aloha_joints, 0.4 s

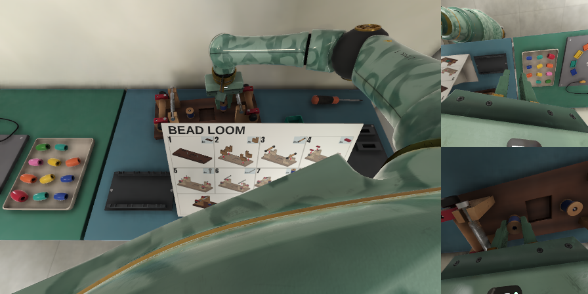R joints 69 34 -88 80 99 -90 -89, 498 -205 59, -1 0 -100, 27 96 0, 27. L joints 107 71 -92 125 144 -121 -125, 344 312 314, -7 0 -100, 66 75 -5, 22. Torso joints 425. Base. Head -23 63. Camera 97 -24 596, 42 -18 -89, -39 -92 0
[1.864, 1.243, -1.613, 2.184, 2.518, -2.118, -2.184, 0.20, 1.211, 0.595, -1.534, 1.402, 1.725, -1.575, -1.561, 0.24, 0.425, 0.000, 0.000, 0.000, -0.399, 1.100]

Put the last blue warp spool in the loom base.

[1.864, 1.243, -1.613, 2.184, 2.518, -2.118, -2.184, 0.20, 1.192, 0.582, -1.534, 1.374, 1.703, -1.552, -1.580, 0.00, 0.425, 0.000, 0.000, 0.000, -0.399, 1.100]
